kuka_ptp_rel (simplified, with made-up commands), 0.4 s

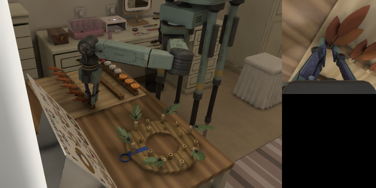R joints -46 98 83 104 80 95 99, 716 -55 52, 0 0 -100, 38 -93 0, 14. Torso joints 590. Base. Camera 1293 722 672, -65 -55 -52, -67 74 5

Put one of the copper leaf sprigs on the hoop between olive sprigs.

PTP_REL {A1 0.34, A2 3.03, A3 -3.44, A4 -2.00, A5 -3.57, A6 2.95, A7 0.67}
GRIP(0.0)
